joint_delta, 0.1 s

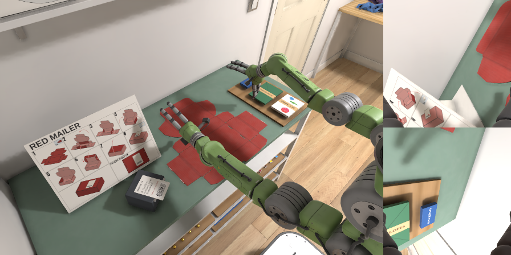R joints 6 17 52 31 22 -68 -1, 774 -264 948, 68 -3 -74, 72 23 65, 126, tips 18 -101 127, 18 100 130, -18 100 130, -18 -100 130. L joints -1 -11 67 26 91 -7 -62, 757 162 962, 98 -12 -14, -18 -42 -89, 126, tips 18 100 127, 18 -102 129, -18 -102 129, -18 102 129. Torso joints 718. Base. Camera 149 587 1703, 52 -44 -73, -64 -77 0

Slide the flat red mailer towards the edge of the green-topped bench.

R483524472484487539548500t500500500i500502498m500502498r500498498 L520548626275335463579500t500501499i500500500m500500500r500500500 T499 B500500500
